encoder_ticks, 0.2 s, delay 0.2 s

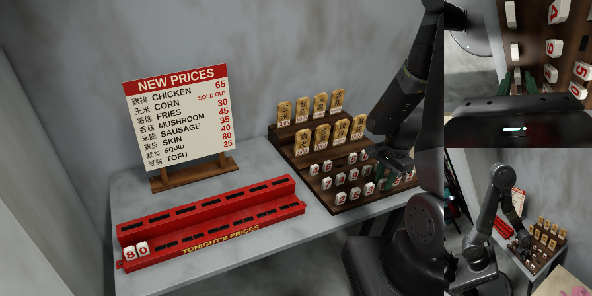R joints -2 37 120 0 23 -109, 375 -55 20, 0 0 -100, 93 36 0, 28. Torso joints 490. Base. Camera -294 399 685, 79 5 -61, 3 -100 -5
2026,2467,3416,2047,2311,809,28,490,0,0,2048

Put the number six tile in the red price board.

2026,2478,3416,2046,2300,809,28,490,0,0,2048
